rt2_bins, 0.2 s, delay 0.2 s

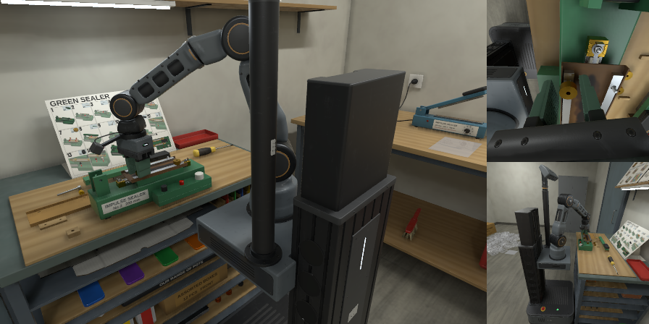R 325 275 119, 0 0 -100, 98 20 0, 31. Base. Camera -452 576 467, 68 -62 -39, -68 -74 -2

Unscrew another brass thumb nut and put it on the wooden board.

0 128 128 128 128 128 35 170 128 128 128
